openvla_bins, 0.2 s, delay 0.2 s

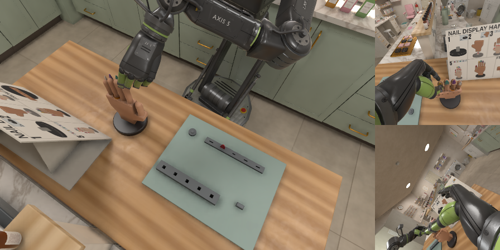R -354 -496 614, 45 69 -57, -89 36 -27, 96, tips 15 -12 123, 21 106 124, 4 106 125, -13 107 122, -28 104 102. L -157 -112 536, -46 33 83, 23 -85 47, 4, tips 15 -34 124, 16 -61 125, 6 -44 67, -10 -41 59, -22 -41 53. Base. Camera 643, 1 -48 -87

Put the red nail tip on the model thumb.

128 128 128 128 128 128 255 128 128 128 128 128 128 128 128 128 128 128 128 128 128 128 128 127 126 128 128 128 12 128 128 128 128 128 128 128 128 130 128 128 129 129 129 130 128 128 128
